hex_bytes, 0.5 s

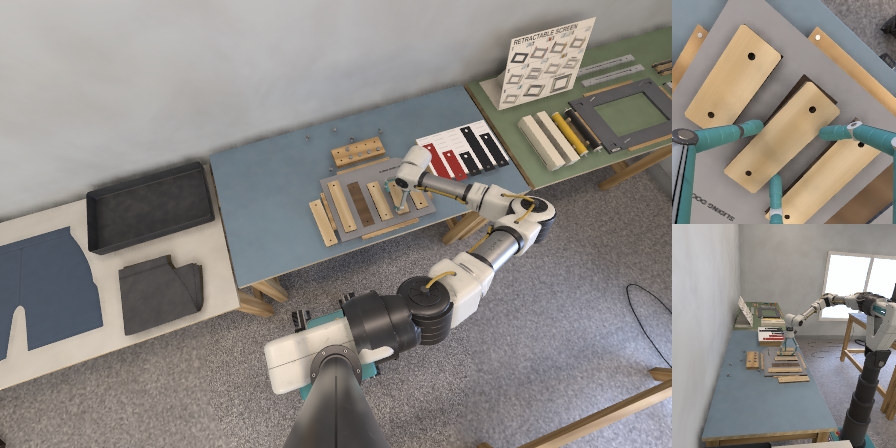R 257 1109 544, -1 100 2, -89 0 -46, 76, tips 0 -34 200, 32 33 192, -50 17 201. Base. Camera 1138, 0 93 36, 100 0 0

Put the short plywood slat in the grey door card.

8057ED80C7EC81B801953800800800800800800800800800800800800
